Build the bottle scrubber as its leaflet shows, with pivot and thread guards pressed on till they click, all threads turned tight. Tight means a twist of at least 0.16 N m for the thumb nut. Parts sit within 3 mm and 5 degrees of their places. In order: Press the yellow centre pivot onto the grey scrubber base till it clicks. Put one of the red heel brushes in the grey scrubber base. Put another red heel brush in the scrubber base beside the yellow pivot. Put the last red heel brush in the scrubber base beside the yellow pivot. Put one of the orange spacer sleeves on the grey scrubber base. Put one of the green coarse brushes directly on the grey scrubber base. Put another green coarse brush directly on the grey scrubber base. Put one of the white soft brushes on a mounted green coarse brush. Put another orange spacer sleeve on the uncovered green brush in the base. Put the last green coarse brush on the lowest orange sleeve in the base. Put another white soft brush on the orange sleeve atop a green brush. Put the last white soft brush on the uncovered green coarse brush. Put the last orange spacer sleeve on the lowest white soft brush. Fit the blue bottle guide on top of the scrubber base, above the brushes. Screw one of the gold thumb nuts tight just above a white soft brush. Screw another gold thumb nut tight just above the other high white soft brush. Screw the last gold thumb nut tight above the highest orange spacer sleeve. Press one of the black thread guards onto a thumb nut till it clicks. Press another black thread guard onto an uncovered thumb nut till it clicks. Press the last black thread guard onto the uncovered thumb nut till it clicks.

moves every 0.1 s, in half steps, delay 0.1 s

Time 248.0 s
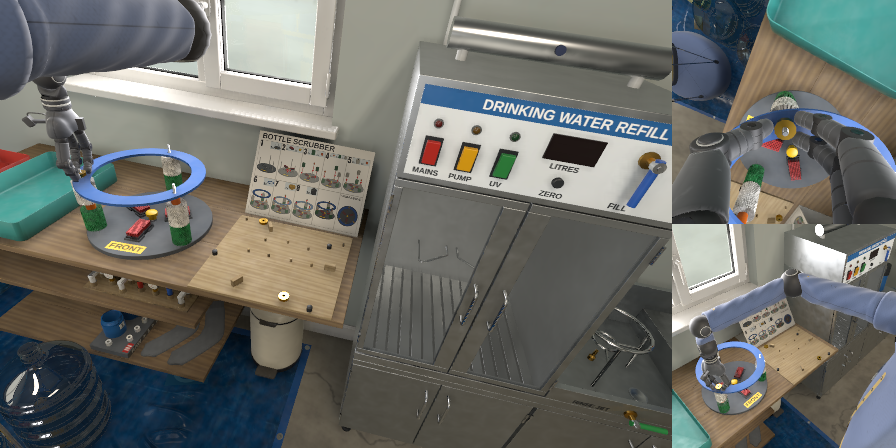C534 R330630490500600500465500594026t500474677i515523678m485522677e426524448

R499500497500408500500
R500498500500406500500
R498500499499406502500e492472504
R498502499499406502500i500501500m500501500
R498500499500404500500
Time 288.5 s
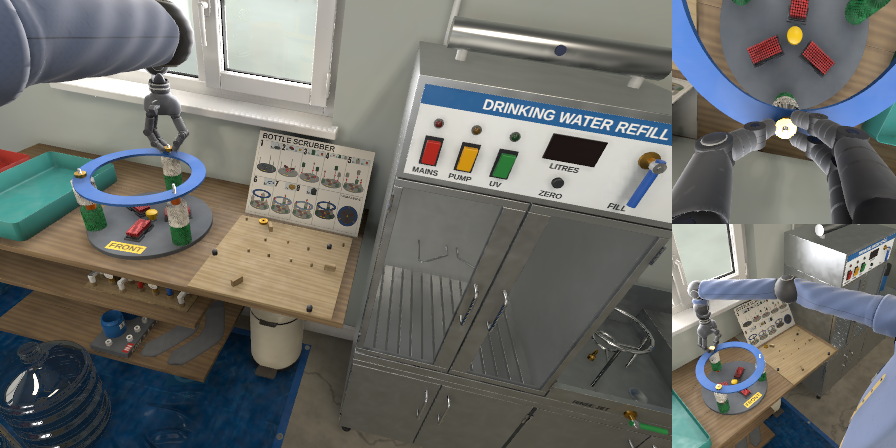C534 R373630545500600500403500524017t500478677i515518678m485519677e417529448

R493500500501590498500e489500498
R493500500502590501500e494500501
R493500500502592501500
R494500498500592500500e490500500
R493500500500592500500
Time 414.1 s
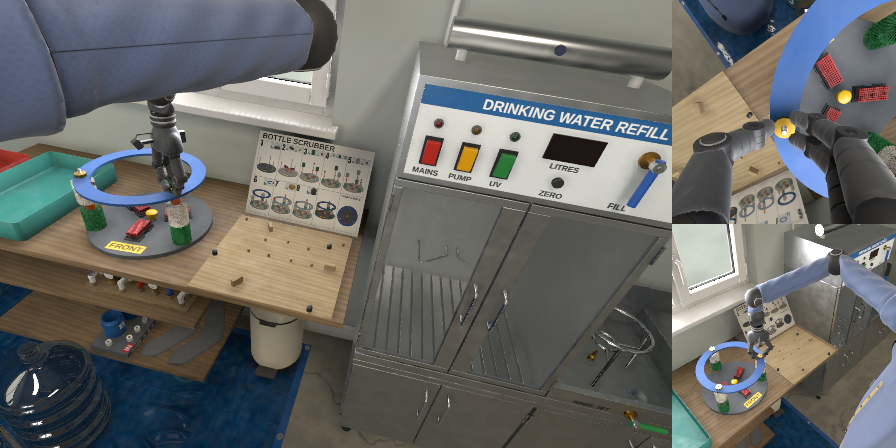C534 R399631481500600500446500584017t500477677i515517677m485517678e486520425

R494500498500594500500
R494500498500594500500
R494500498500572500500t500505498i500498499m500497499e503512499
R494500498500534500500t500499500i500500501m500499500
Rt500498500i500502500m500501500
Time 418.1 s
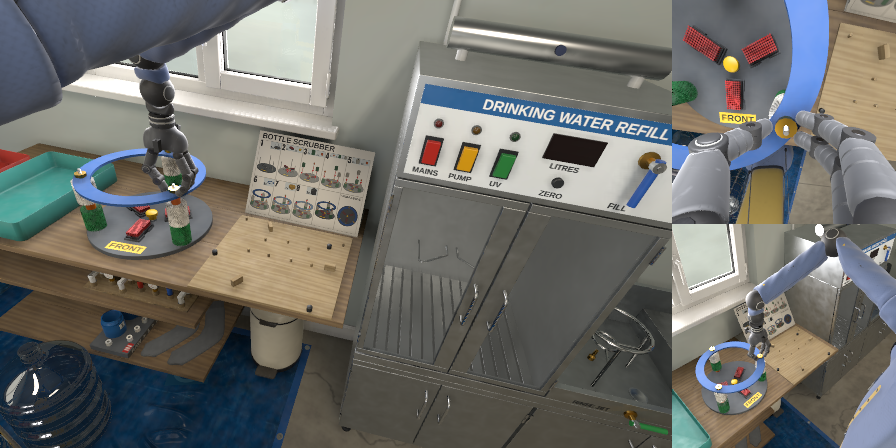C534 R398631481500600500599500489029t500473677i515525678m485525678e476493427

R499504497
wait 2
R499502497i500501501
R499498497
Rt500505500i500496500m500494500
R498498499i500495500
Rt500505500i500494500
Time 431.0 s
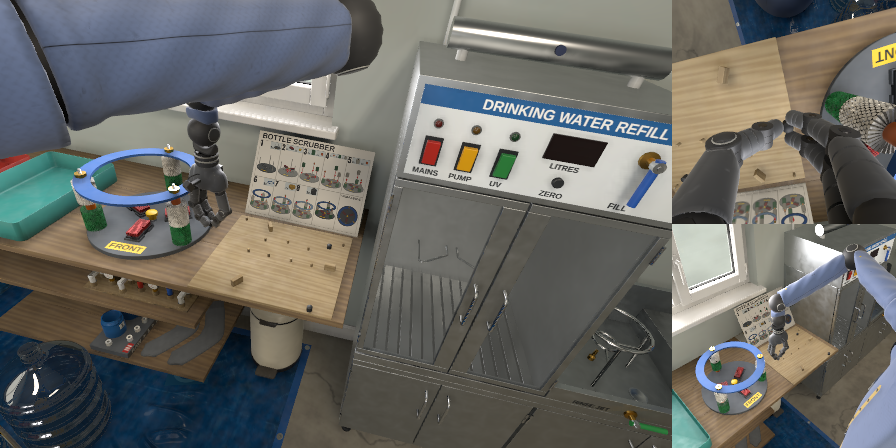C534 R428643471499600501412499547001t500488677i515511678m485512678e503510410

R488396499e500450490
R477394506e489446498
R454410510e472454517
R431426516e452458535
R411452522e434464552
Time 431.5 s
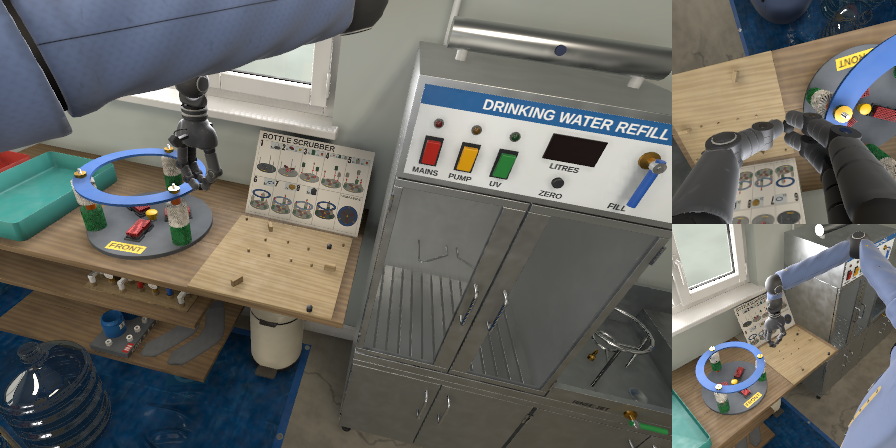C534 R418617473499600501412499547001t500488677i515511678m485512678e499497411

R401476525e415456558
R397492527e409462559
R395504523e412488559
R395508523e414504555
R397510524e415510551
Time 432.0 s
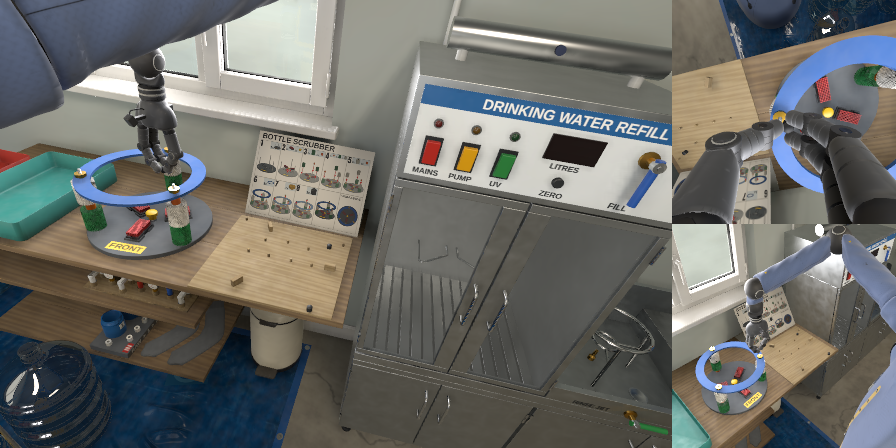C534 R390615481500600500412500547001t500488677i515511678m485512678e475491427

R396508526e413510547
R394508525e409510545
R395508523
R397508524
R396510526e403514536
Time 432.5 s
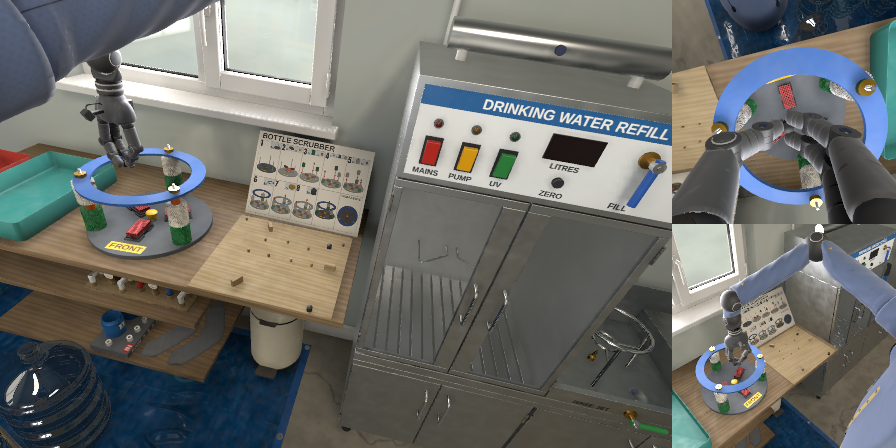C534 R361617488500600499412500547001t500488677i515511678m485512678e449494439

R395512523e399512531
R398512523503500499500e404516527
R409514520e413518521
R434514516
R462518506
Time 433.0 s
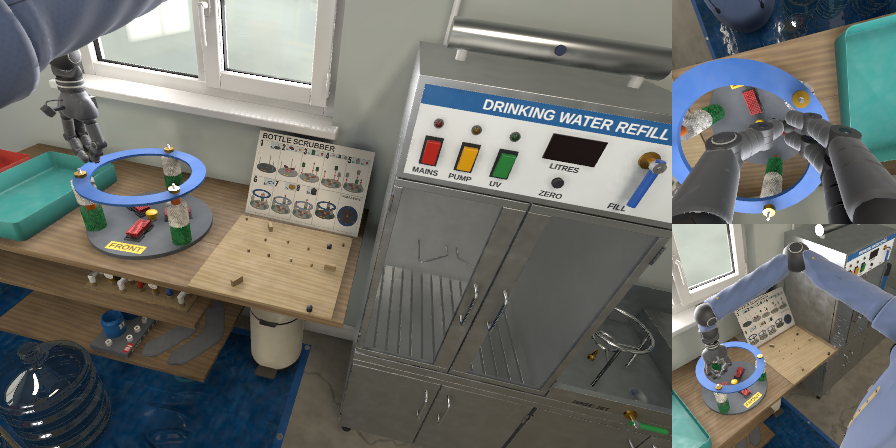C534 R337621495501600500412501547001t500488677i515511678m485512678e425498446

R483508503
hold
hold
hold
R498502496
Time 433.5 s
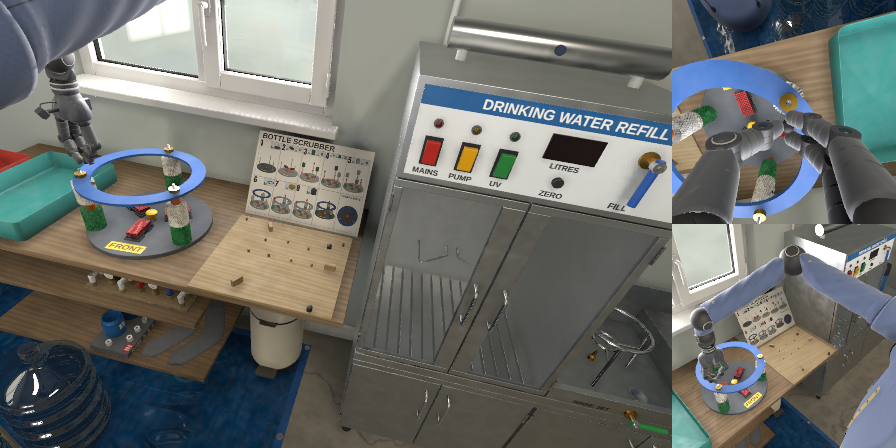C534 R334621495500600500412500547001t500488677i515511678m485512678e423499446

R496502492
R493502488
R493500486
R493502486
R493502488
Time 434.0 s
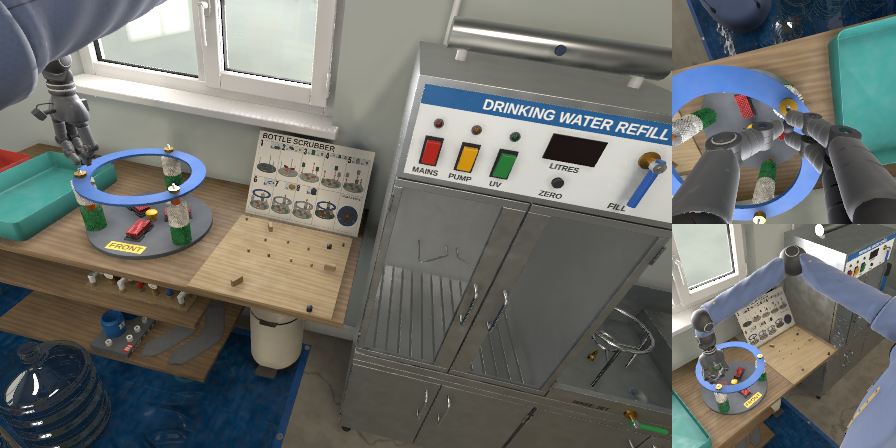C534 R333622493500600500412500547001t500488677i515511678m485512678e423499447

R493502488
R493500488
R493502488
R493502488
R493502488
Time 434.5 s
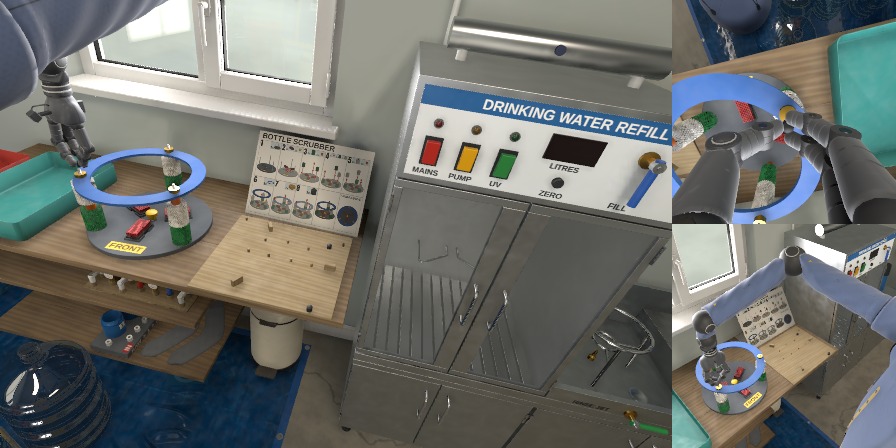C534 R332622490500600500412500547001t500488677i515511678m485512678e423499447

R494502491
R496506495
R498508496
R498510496
R498510499
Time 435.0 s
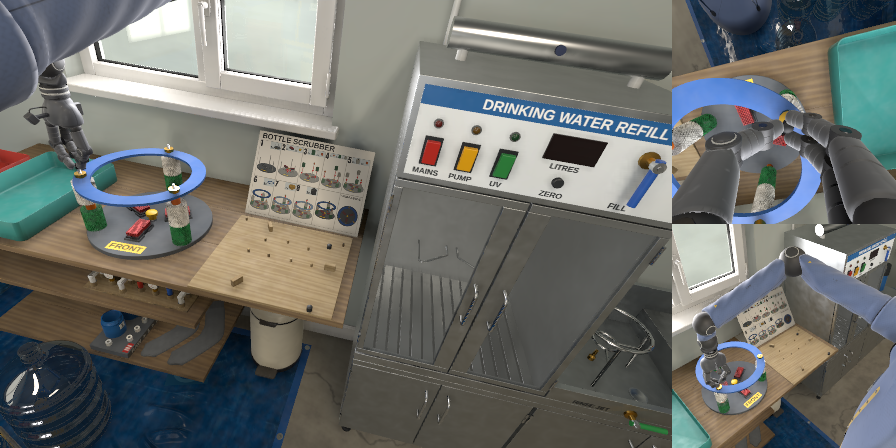C534 R332624489500600500412500547001t500488677i515511678m485512678e423500447

R498510499
R498510496
R498510496
R498510499
hold
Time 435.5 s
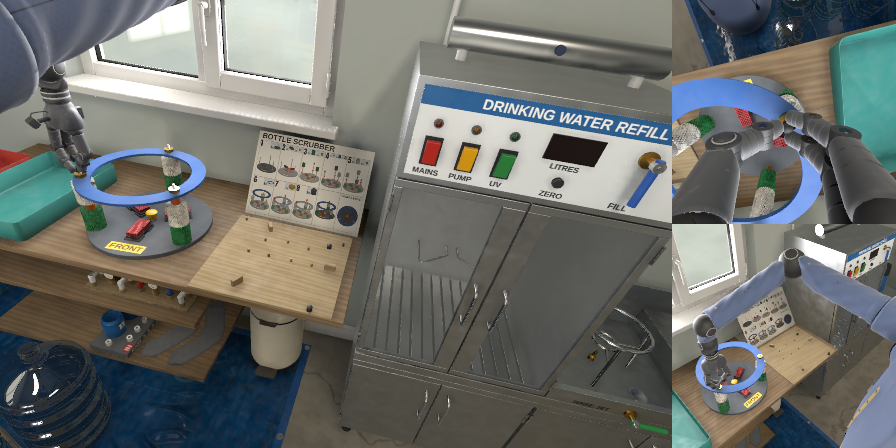C534 R331626489500600500412500547000t500488677i515511678m485511678e423502447

R499500497
hold
hold
hold
hold
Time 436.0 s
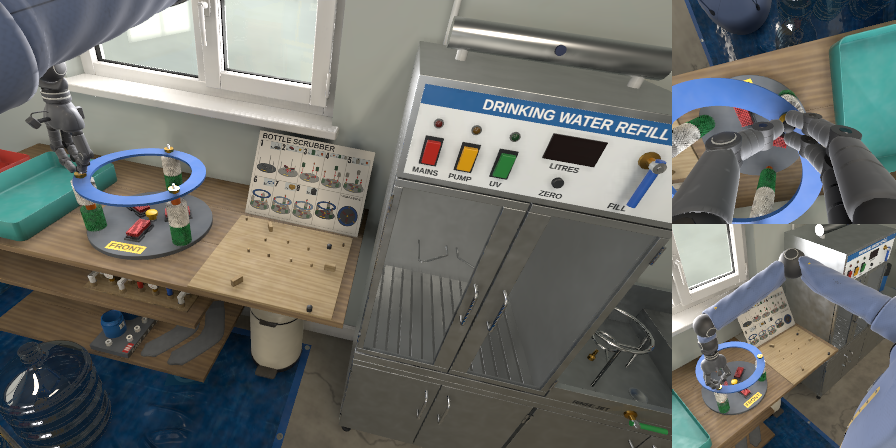C534 R332626489500600500412500547000t500488676i515511678m485511678e423502447

hold
R497504498
R497508498
R499510497
R499510497
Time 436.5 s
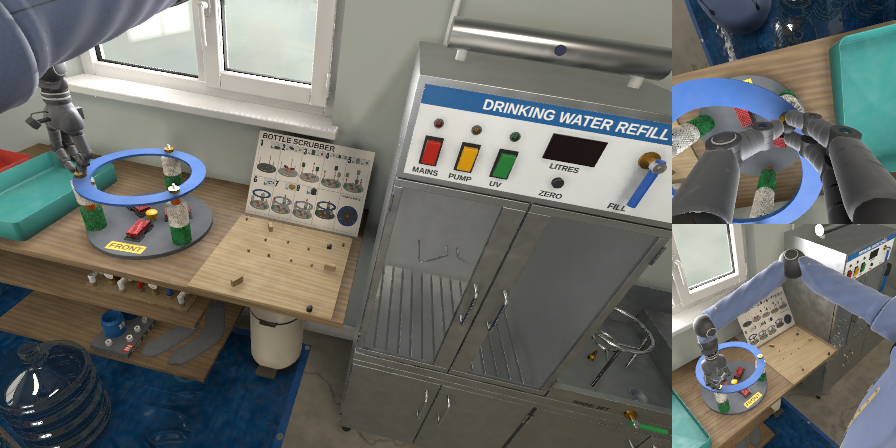C534 R332626489500600500412500547000t500488676i515511678m485511678e423502447

hold
hold
R499508497
hold
R498500499
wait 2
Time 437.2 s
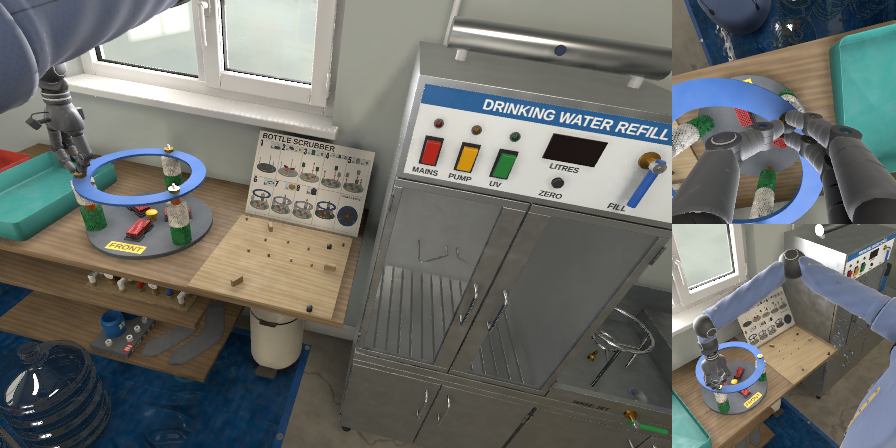C534 R331626489500600500412500547000t500489676i515511678m485511678e423502447

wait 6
Rt500505497i500496498m500496498
Rt500498499i500502499m500502499
Rt500492500i500507500m500508500
Rt500490501i500509501m500509501
Rt500491501i500509501m500509501
Ri500507501
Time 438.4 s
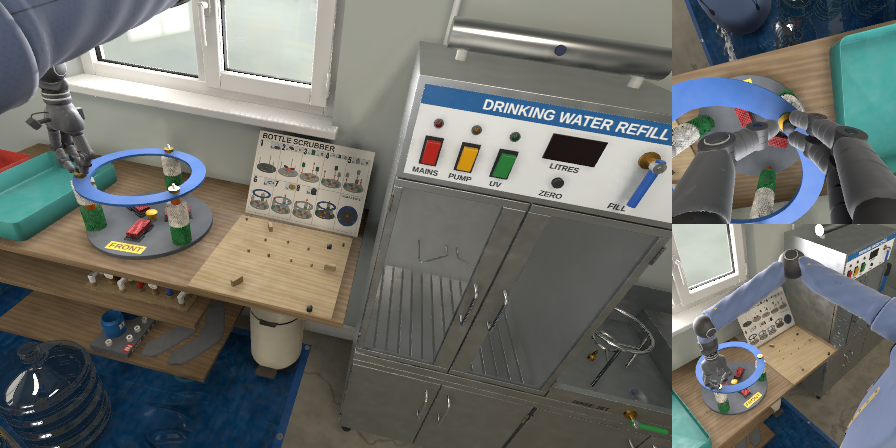C534 R332626489500600500412500547018t500479677i515519678m485519678e423502447

R498500496t500499500i500502500m500501500
hold
R497488498i500499500
R498472499i500499500
R504450498i500499500
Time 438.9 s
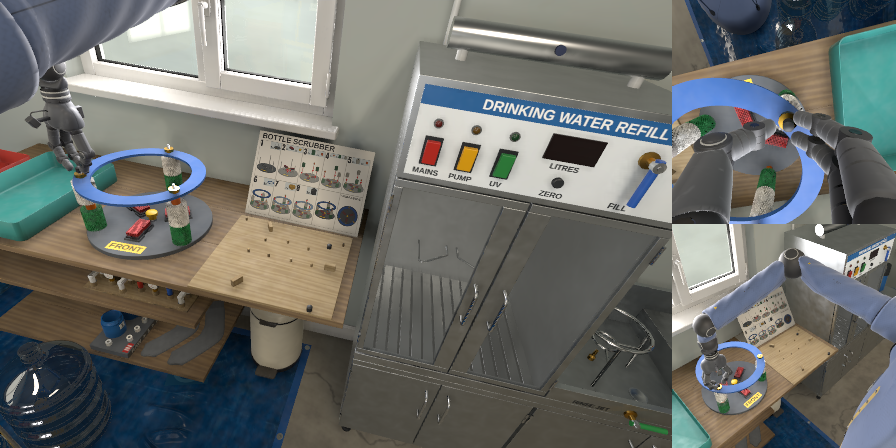C534 R332623489500600500412500547020t500478677i515521678m485521678e423501447

R511426498e511444488
R539434500e523424480
R574468497e553446478
R598498499e577482479
R604510500e583498481
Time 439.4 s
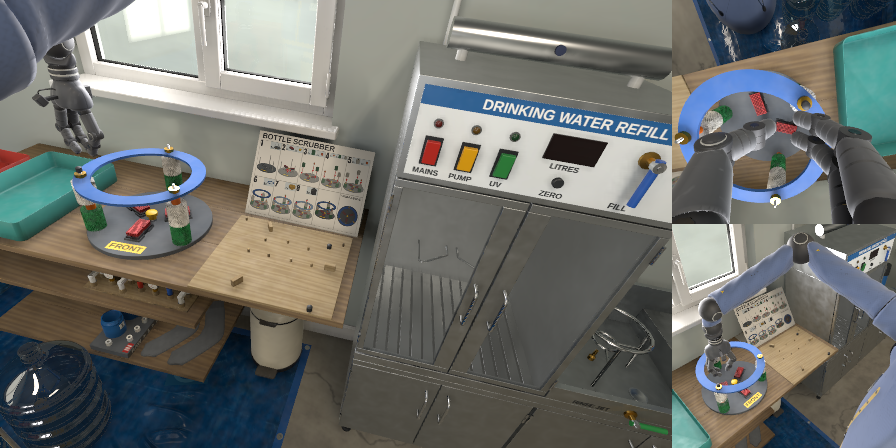C534 R347611489500600501412500547020t500478677i515521678m485520678e436487442

R602514499e581504480
R598514499e578504478
R599516497e575506476
R599514500e576514474
R598516499e577524472
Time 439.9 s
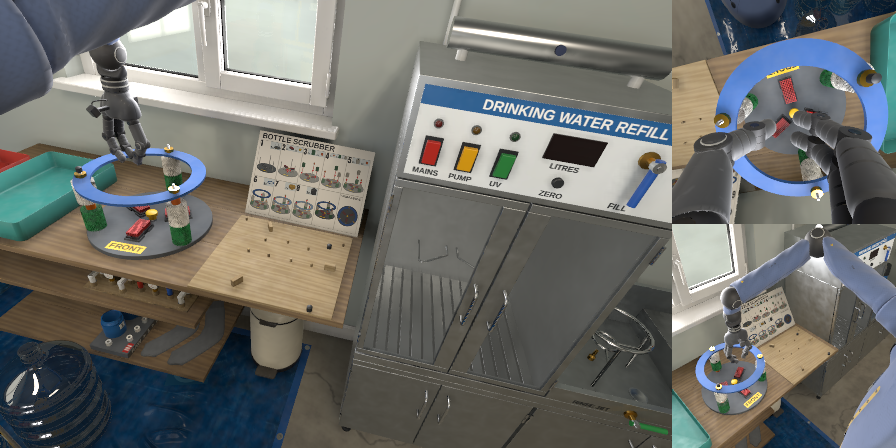C534 R375615490500600501412500547020t500478677i515521678m485520678e459489435

R600518498
R599516500
R598514499
R598516499e560504465
R598516499e558502464
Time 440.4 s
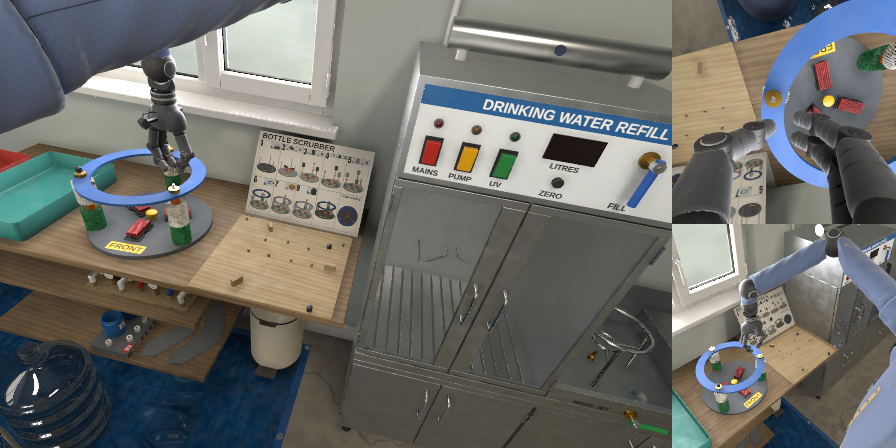C534 R404620490500600500412500547020t500478677i515521678m485520678e479493425

R598514499e556508463
R599516497e555510462
R600516498e552510463
R599514500e549510463
R598516499e546512464
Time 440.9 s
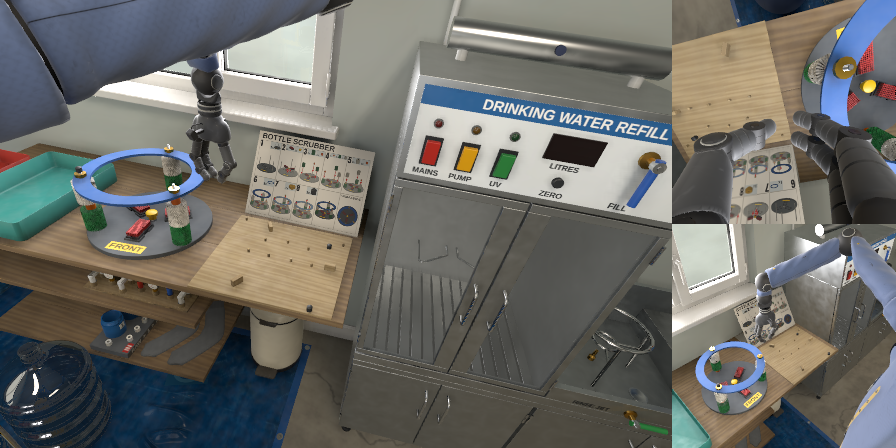C534 R432624490500600500412500547020t500478677i515521678m485520678e495495414

R598516499e544512464
R599514500e541512465
R599516500e541518465
R598516499500500500500e541526465
R600516498e538522465
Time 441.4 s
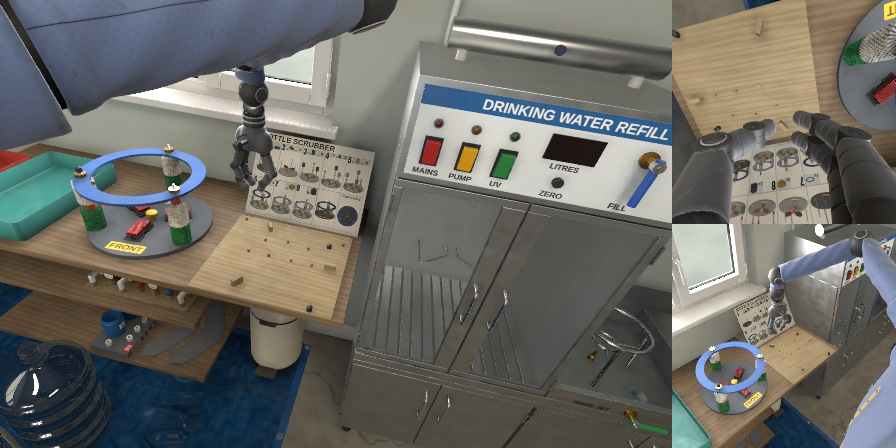C534 R460629490500600500412500547020t500478677i515521678m485520678e508500403

R599514500e534522468
R597514500e534536468
R598516499
R599516497
R597516500
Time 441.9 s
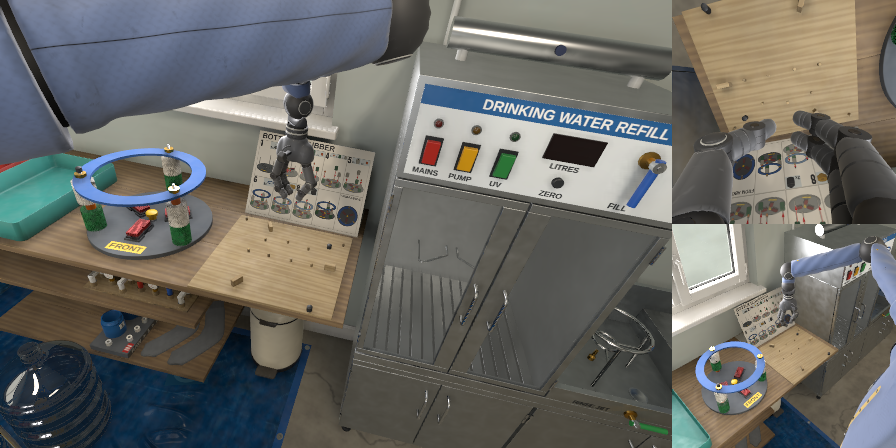C534 R489633490499600500412499547020t500478677i515521678m485520678e517507394

R595526499
R589542500e512542489
R579560498
R563576497
R543584500
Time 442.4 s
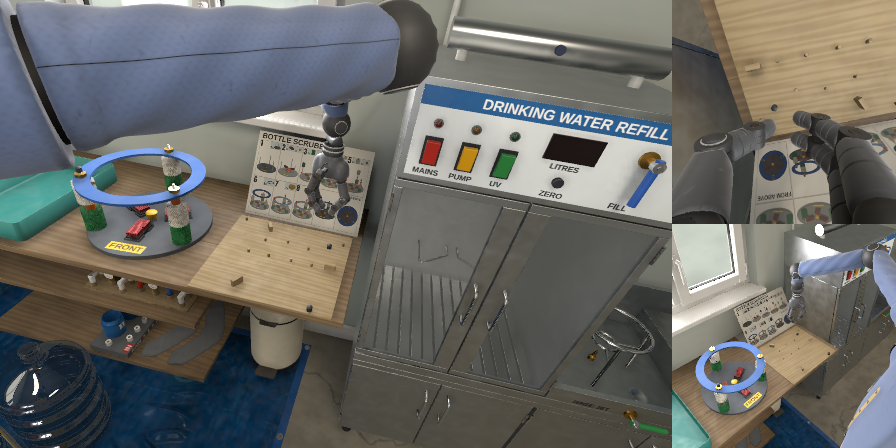C534 R512647490499600499412500547020t500478677i515521678m485520678e519517392

R523592499
R508592498e485546522
R502578497e486536517
R497552498
R495528497
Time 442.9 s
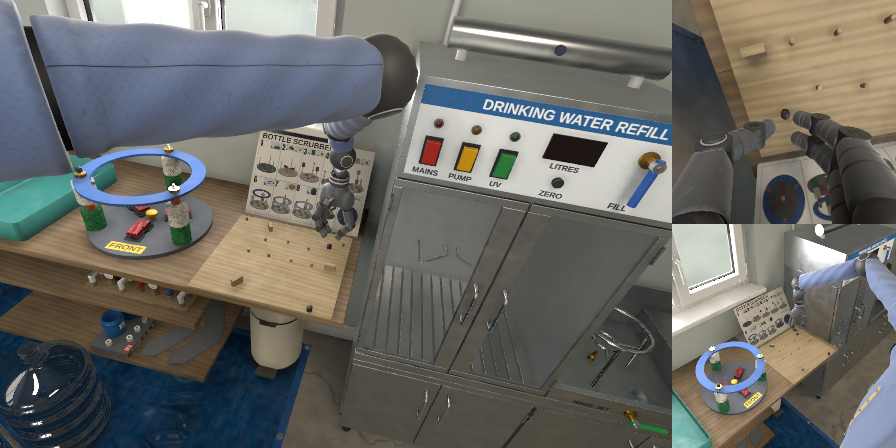C534 R516669490500600499412500547020t500478677i515521678m485520678e516528397

hold
hold
hold
hold
R498506496
R498510496
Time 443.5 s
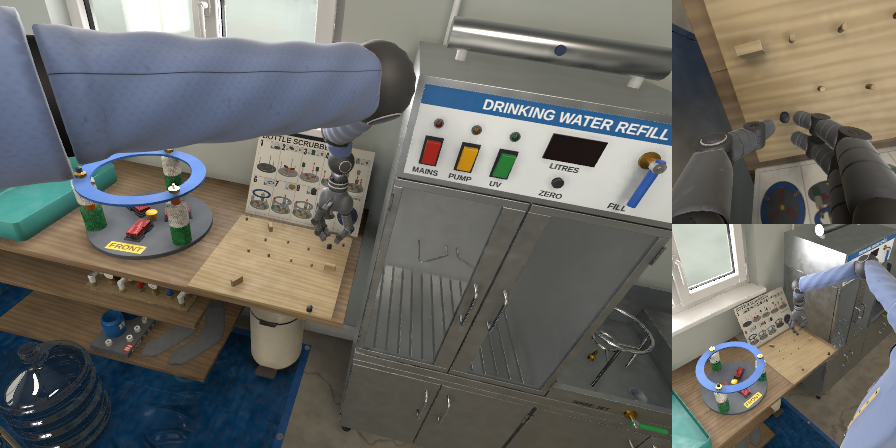C534 R516670490500600500412500547020t500478677i515521678m485520678e516528397

R498510496e499516497
R498508496
R498510496
R498510496e499516502
R498510496e501520498
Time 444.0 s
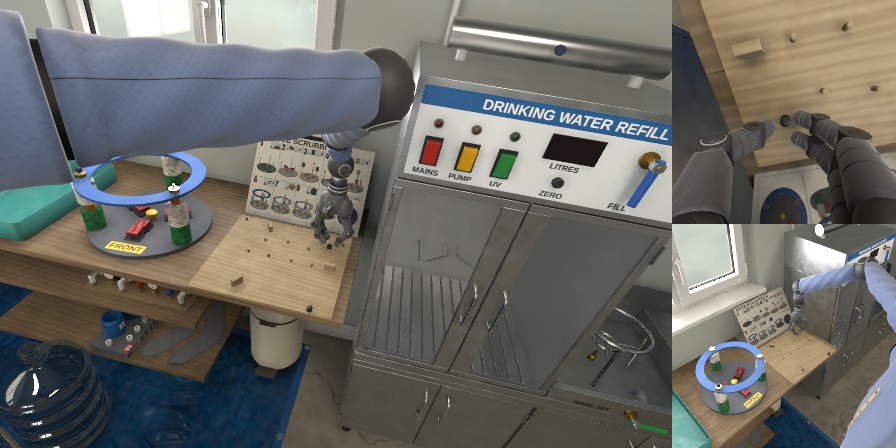C534 R516673490500600500412500547020t500478677i515521678m485520678e516532396

R499510497
R498510496
R497510498
R497512498
R498510499
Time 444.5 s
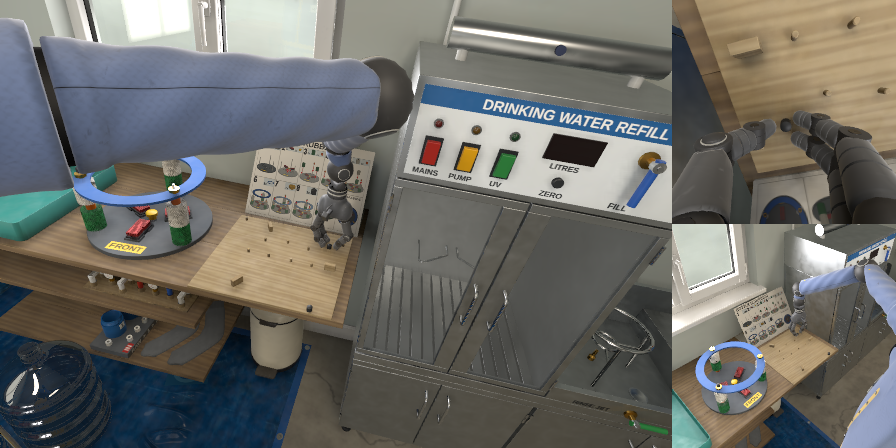C534 R516676489500600500412500547020t500478677i515521678m485520678e516534396

R498506499
R499498497
hold
R498500499
hold
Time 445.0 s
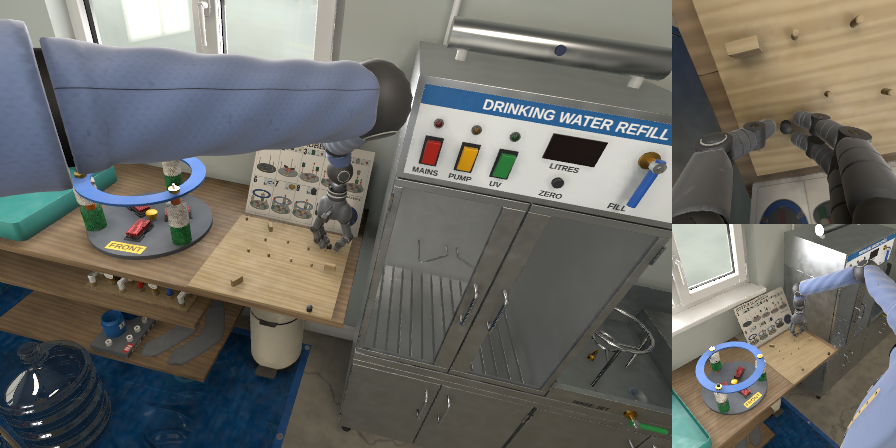C534 R516677489500600500412500547020t500478677i515521678m485520678e516534396

hold
Rm500501500
Rt500505500i500495500m500495500
R498498499
Rt500505500i500495500
Rt500505500i500495500m500495500
Rt500505500i500495500m500495500
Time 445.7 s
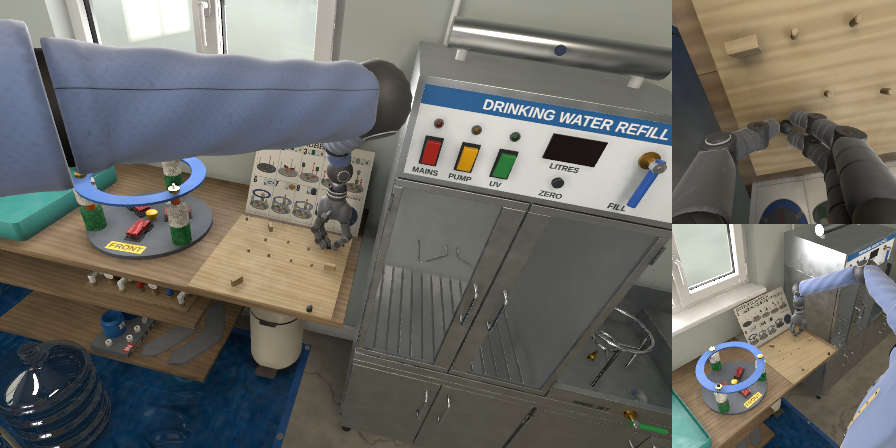C534 R516677490500600500412500547009t500484677i515515678m485515678e516534396

Rt500505500i500495500m500495500
Rt500500499i500495500m500499500
Rt500503499i500498499m500498499
Rt500506497i500497498m500496498
Rt500508497i500496498m500495498
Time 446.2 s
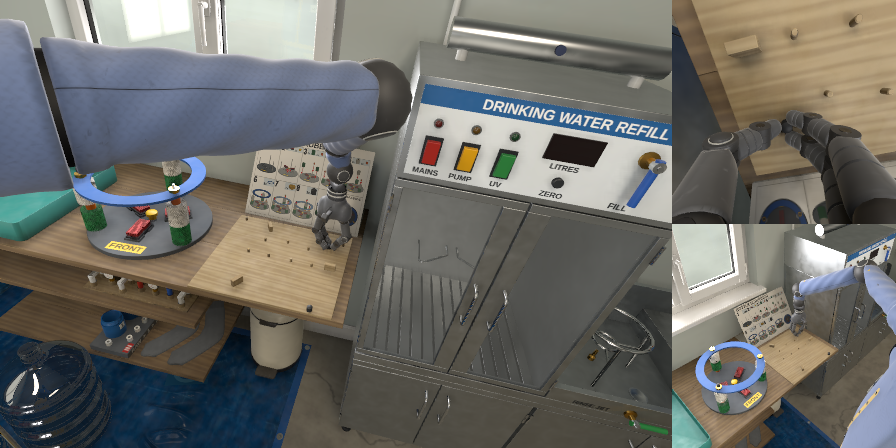C534 R516677490500600500412500547004t500486677i515512678m485512678e516534396

Ri500496498
Ri500494498
hold
Rm500495498
hold
Rt500506498
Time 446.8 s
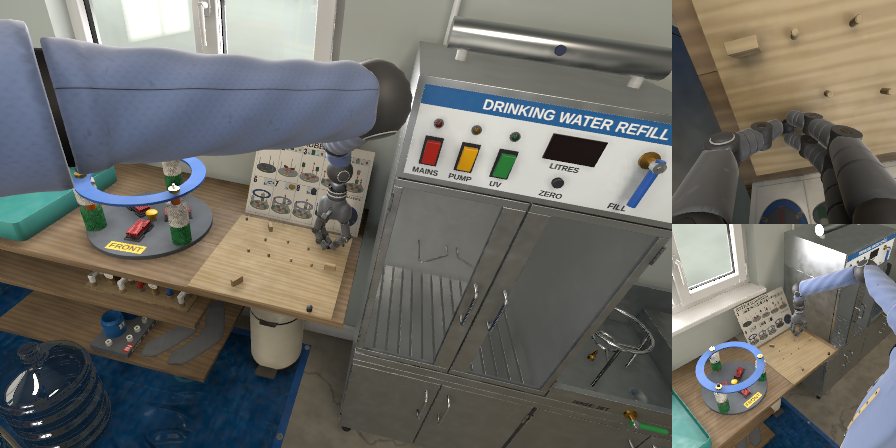C534 R516677490500600500412500547002t500487676i515512678m485511678e516534396

hold
R498492499t500507497
R498474499
R498450499
R494422498
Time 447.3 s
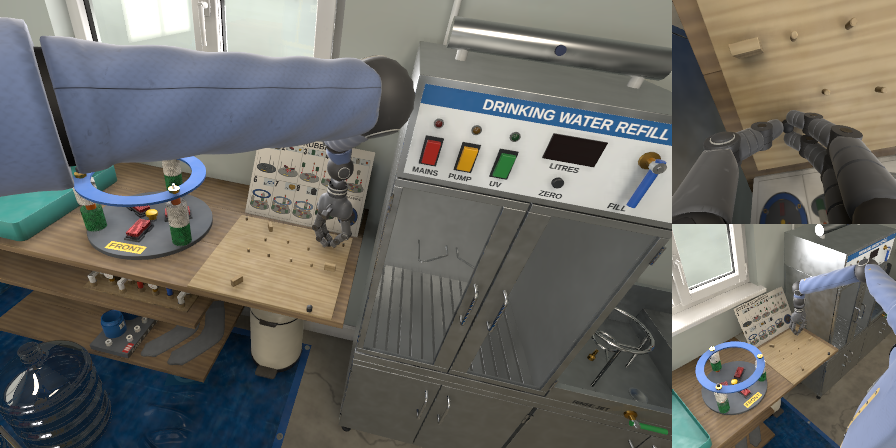C534 R516671490500600500412500547001t500488676i515512678m485511678e518532394

R486404503
R473402508e501454498
R456412519e489456512
R438426528e480464525
R425442529e473478533
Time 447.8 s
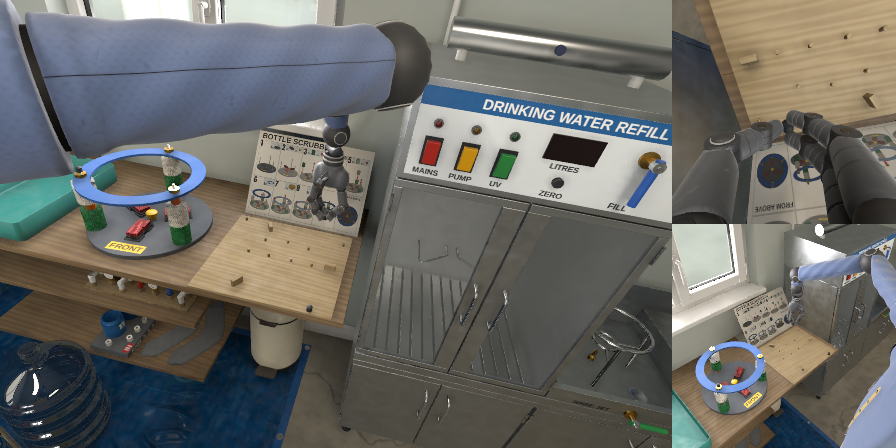C534 R506647494500600501412500547001t500488676i515512678m485511678e518520393

R415452537e464480543
R408472536e459490550
R407478538e455492552
R404484539e451494554
R405486537e451500551
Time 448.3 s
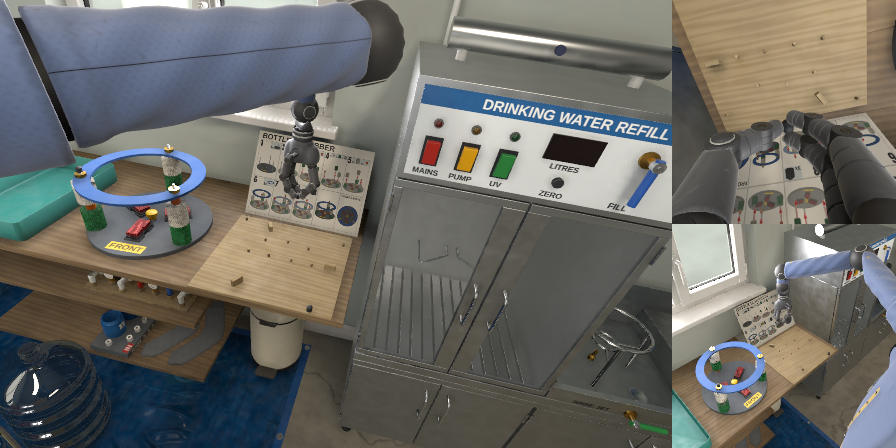C534 R482639504500600500412500547001t500488676i515512678m485511678e507516406

R405480540e448494552
R408484536e446496551
R407482538e442496550
R405484537e440498549
R407482538e439498548
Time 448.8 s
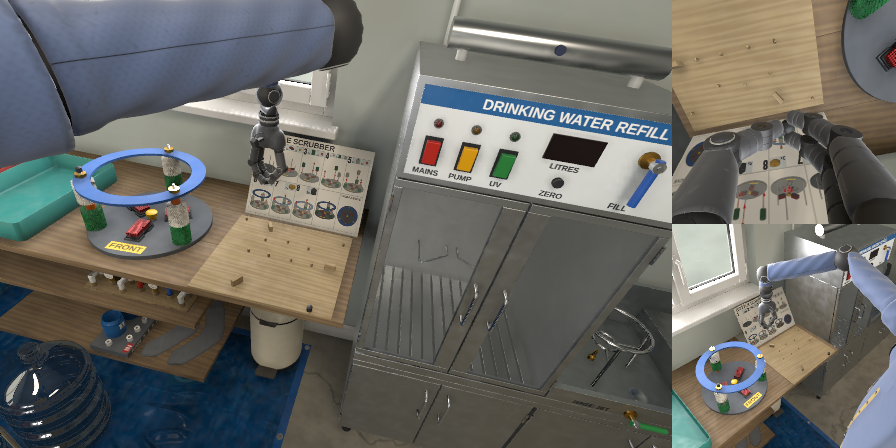C534 R456634516500600500412500547001t500488676i515512678m485511678e492515420

R405480540e433496549
R405486537e429500548
R405484537e426500544
R407482538e422492544
R407482538e413478543
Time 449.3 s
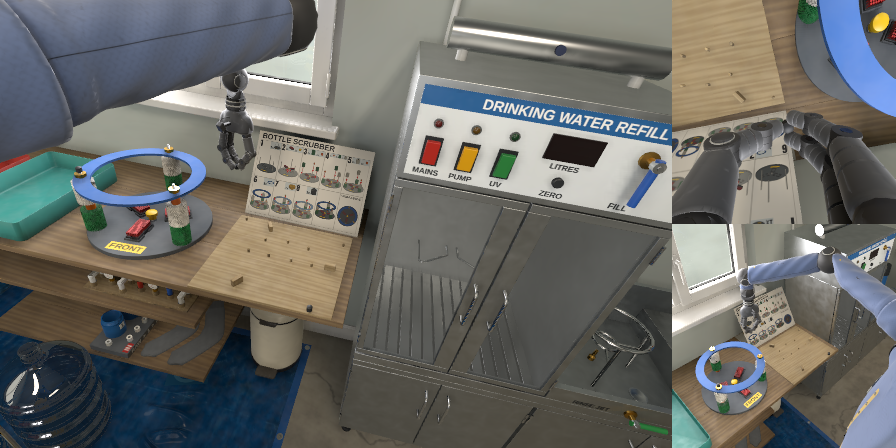C534 R430629527500600500412500547001t500488676i515512678m485511678e472513432

R405480540e409478542
R405484537e411496539
R407482538e410500536
R408486536
R407484538
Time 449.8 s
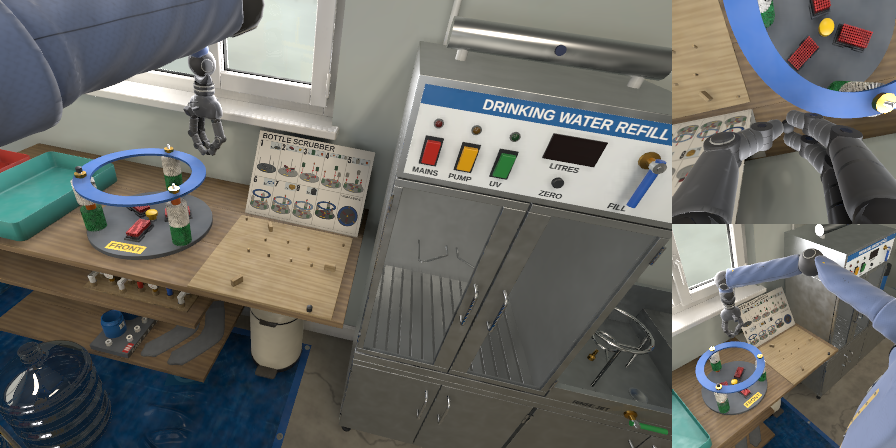C534 R404624539500600500412500547001t500488676i515512678m485511678e447510443

R404484539
R405484537
R409488535
R421494531
R444502522
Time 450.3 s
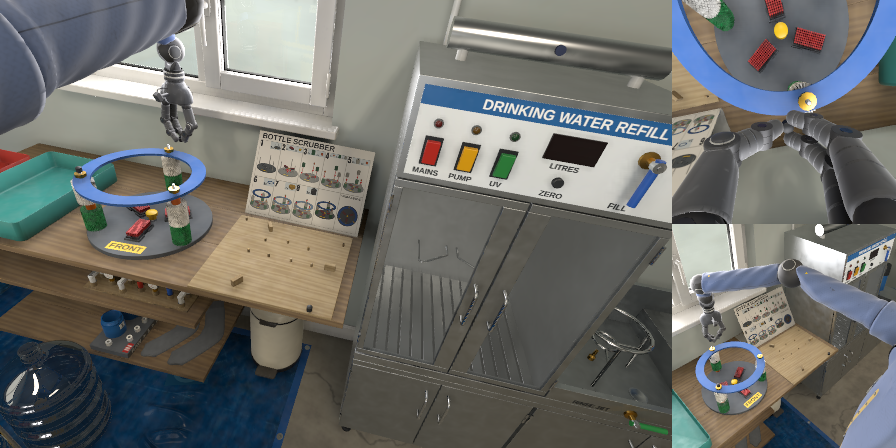C534 R380621549500600499412500547001t500488676i515512678m485511678e417514449

R469506510
R486504503
R497500498503500499500
hold
hold
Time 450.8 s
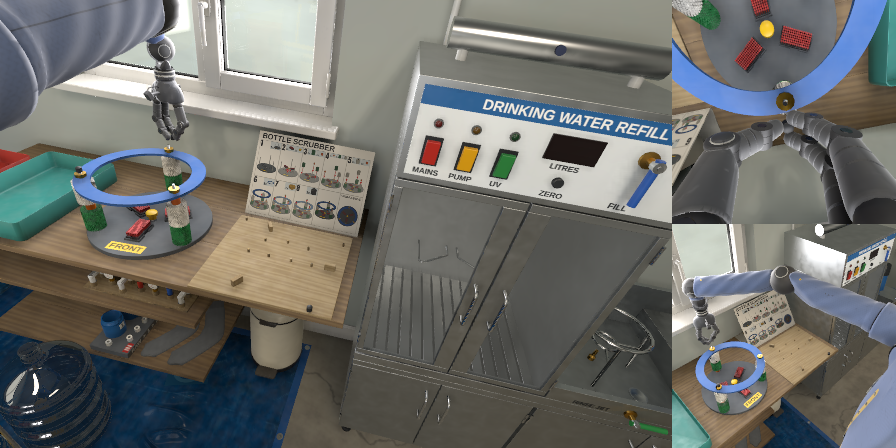C534 R376622551500600500412500547001t500488676i515512678m485511678e412516449

hold
R497500493e493496500
R496502488
R496500485
R496502485
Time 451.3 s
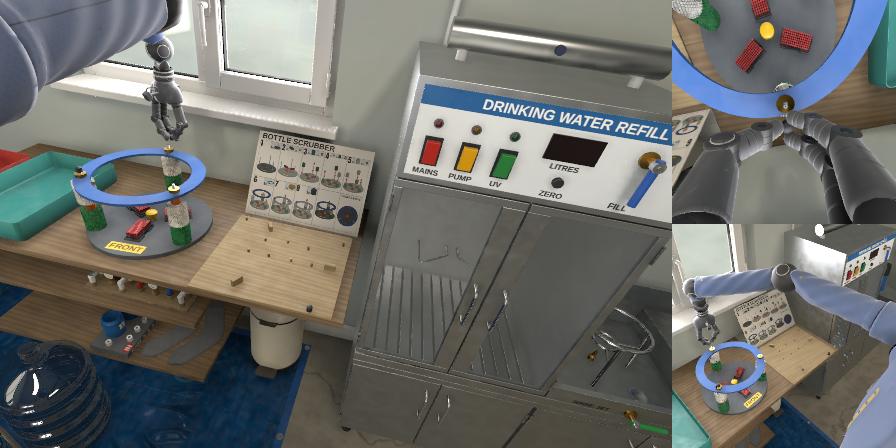C534 R376622549500600501412500547001t500488676i515512678m485511678e415514449

R492500487
R495500487
R495500487
R496500488
R495502487e500494500
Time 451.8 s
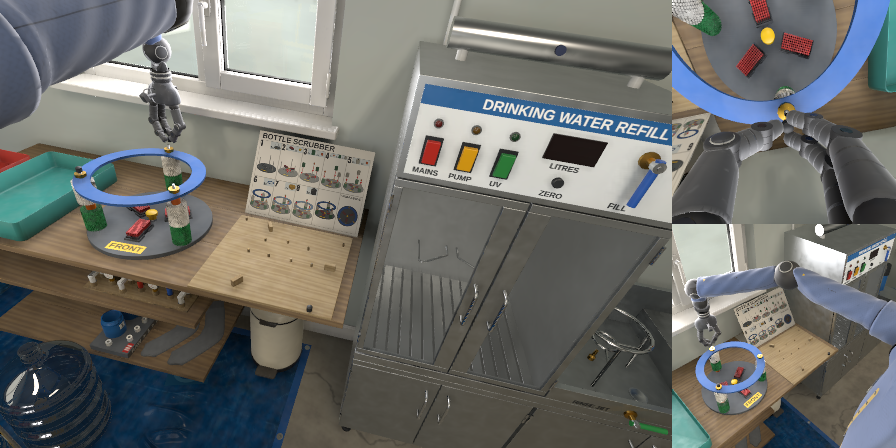C534 R375622546500600501412500547001t500488676i515512678m485511678e419513449

R495502487e501490498
R495502487e498492499
R497504491e496496499
R498504496
R498508496
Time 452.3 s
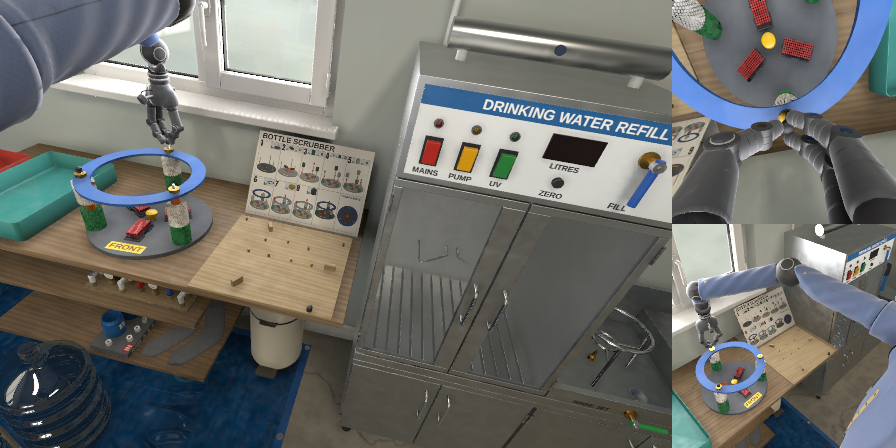C534 R374623544500600501412500547001t500488676i515512678m485511678e420511448

R499508497
R498508499
R497508498
R498510496
R499510497
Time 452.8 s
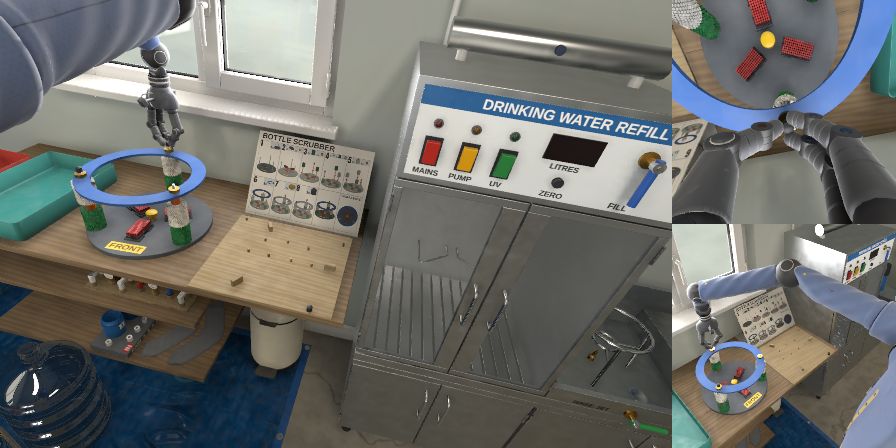C534 R374625544500600500412500547001t500488676i515512678m485511678e420512448

R498508499
hold
R497500498
R499500497
hold
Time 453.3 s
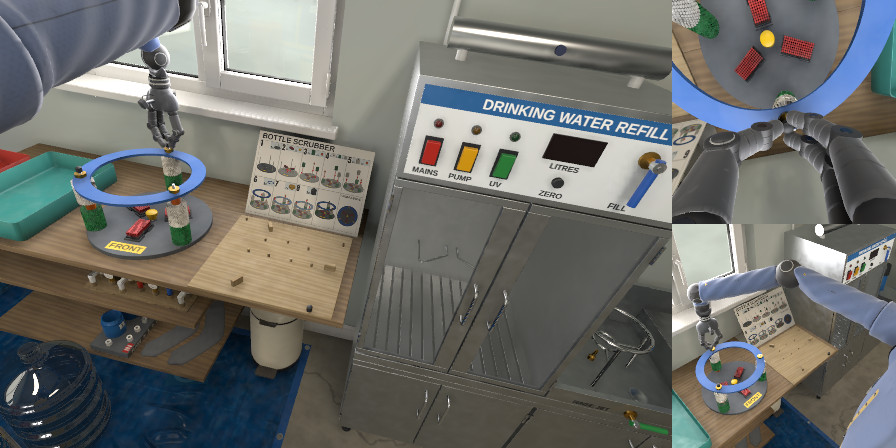C534 R374626544500600501412500547001t500488676i515512678m485511677e420513448

hold
hold
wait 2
R498504496
R498506496
R498508499
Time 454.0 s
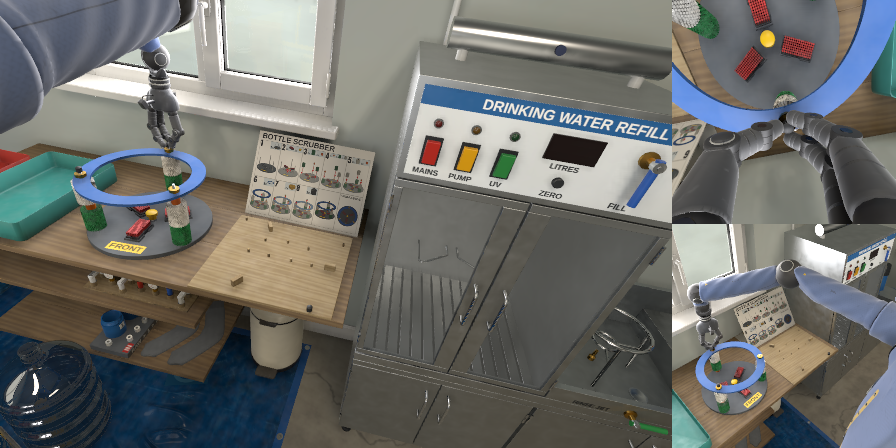C534 R374626544500600501412500547001t500488676i515512678m485511677e420513448

R498510499
R498510496
hold
hold
hold
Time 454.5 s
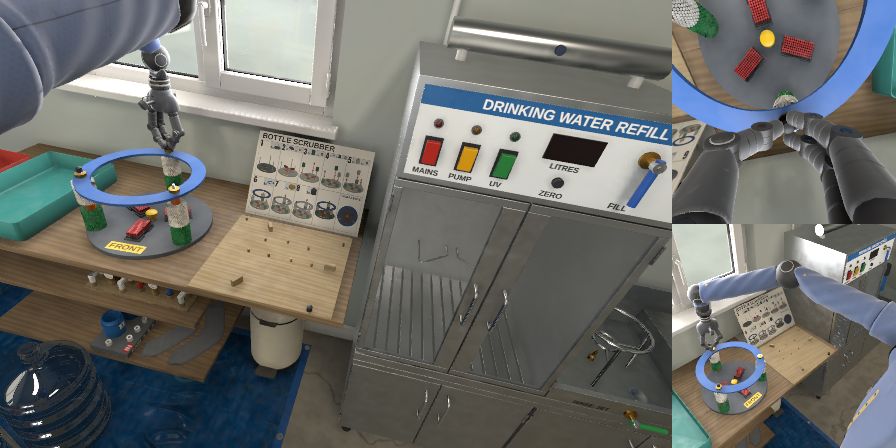C534 R374627544500600501412499547000t500488675i515512678m485510677e420513448

R498500499
hold
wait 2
R498500496
hold
R498500499
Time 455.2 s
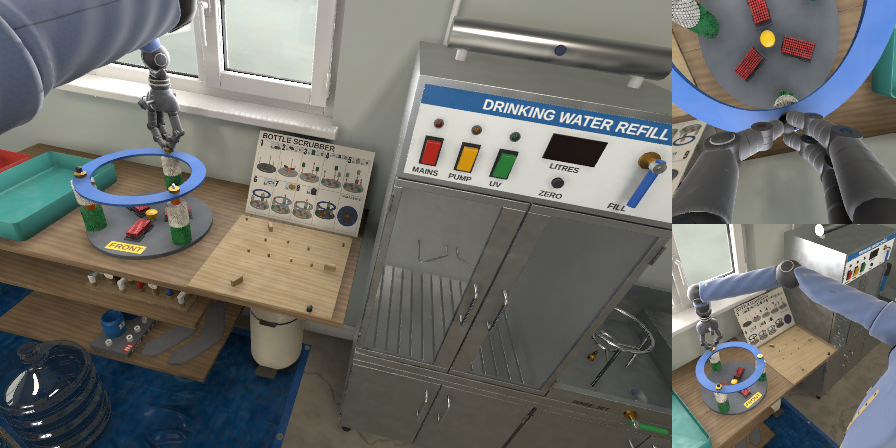C534 R374626544500600501412500547001t500488676i515512678m485510677e420513448

hold
Rt500506498
Rt500502499i500498498m500500499
Rt500495500i500504499m500506500
Rt500491501i500508500m500510501
Rt500490501i500508500m500510501
Ri500507501
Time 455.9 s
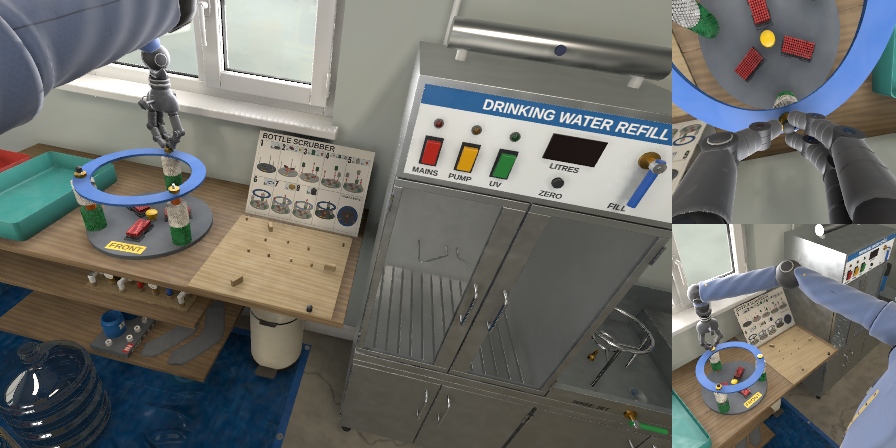C534 R374626544500600501412500547012t500482676i515517678m485517678e420513448

Rt500497500i500503500m500502500
hold
R498496496i500499500
R498482496
R497460498
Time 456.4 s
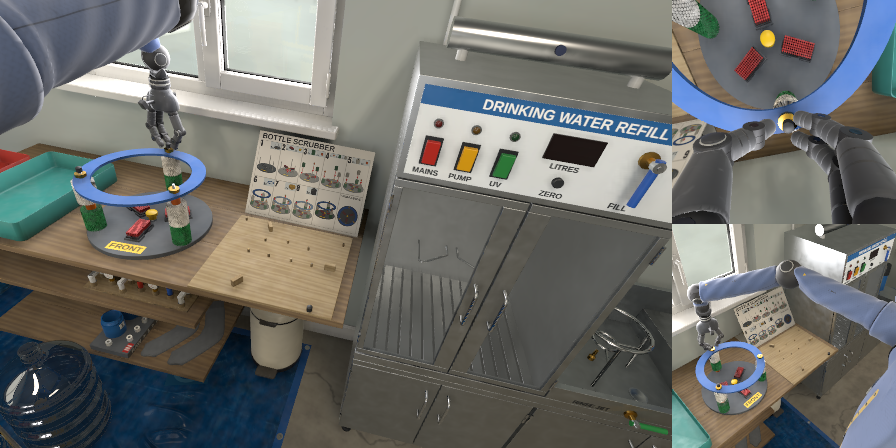C534 R374626544500600501412500547021t500478676i515521678m485521678e420512448

R498430499
R504410493e497444493
R520416477e520426485
R537438460e551434479
R557476444e583464477
